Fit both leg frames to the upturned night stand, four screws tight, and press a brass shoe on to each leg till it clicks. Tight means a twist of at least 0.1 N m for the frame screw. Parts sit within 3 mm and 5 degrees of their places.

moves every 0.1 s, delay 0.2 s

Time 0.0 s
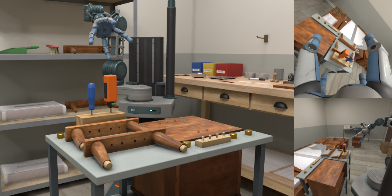C509 R459488606538557427410506458161t500407658i593500658m500593658r407500658e455461713

hold
R500498500
R500491500e500491500
R500483500e500482500
R500476500e500477499
R500472500e499478498
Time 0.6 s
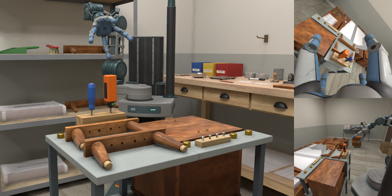C509 R459485606538557427410506458161t500407658i593500658m500593658r407500658e455460712

R500475500e499479499
R500479500e500479500
R500480500e500479500
R500480499e500479500
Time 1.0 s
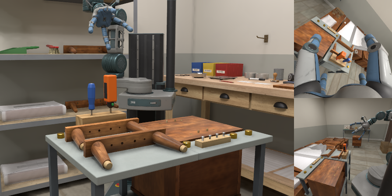C509 R459474606538557427410506458161t500407658i593500658m500593658r407500658e455451712

R500485500e501479502
Re501487502
hold
hold
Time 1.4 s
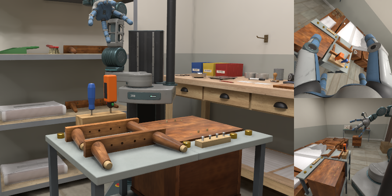C509 R459467606538557427410506457161t500407658i593500658m500593658r407500658e455442712

hold
hold
B499500499
B493500493
B480500481
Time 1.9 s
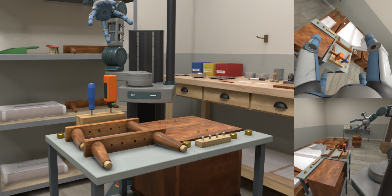C509 R459467606538557427410506458161t500407658i593500658m500593658r407500658e455441712

B466501466
R500498504 B455502454
B447503447
B442503444
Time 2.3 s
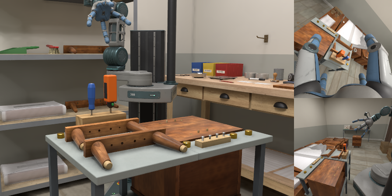C509 R455468616534557426408506462161t500407658i593500658m500593658r407500658e457441722

B440503444
B443503446
B449502451
B459502461
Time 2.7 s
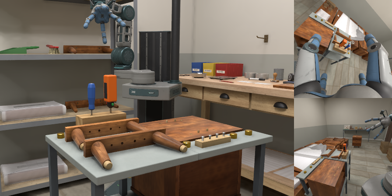C509 R446467648521557421402506479161t500407658i593500658m500593658r407500658e467441752

B471501472
B484501485
R500501497 B498500495
B510500495
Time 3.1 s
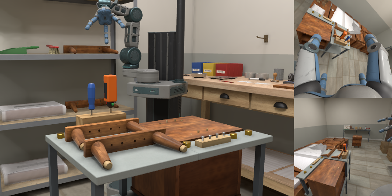C509 R444467673510557418401506492161t500407658i593500658m500593658r407500658e478441774

B521500489
B532500480
R499500499 B542499473
B549499468
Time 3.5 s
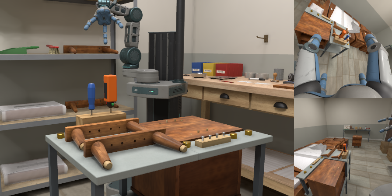C509 R441467671509557418400506493161t500407658i593500658m500593658r407500658e477441771

B555499467
B561498465
R499500500 B564498462
B566498462
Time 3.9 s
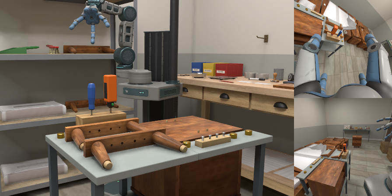C509 R422467660502557418400506502161t500407658i593500658m500593658r407500658e467441757

B565498463
B562498463
R500500500 B558498466
B553498470
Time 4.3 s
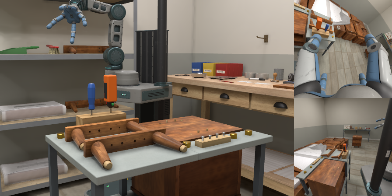C509 R396467647492557418401506514161t500407658i593500658m500593658r407500658e451441737

B545498474
B536499480
B526499487
B515499493
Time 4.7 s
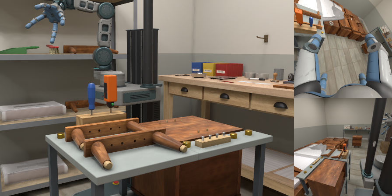C509 R373467638484557420403506523161t500407658i593500658m500593658r407500658e437441724

hold
R502499501 B500499506
B500499514
B501499523
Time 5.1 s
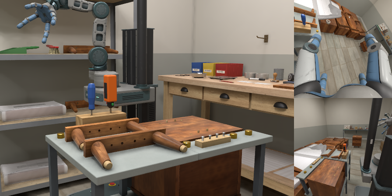C509 R365467636482557420404506526161t500407658i593500658m500593658r407500658e432441719

B502500530
R501500499 B503500538
B503500544
B503500551
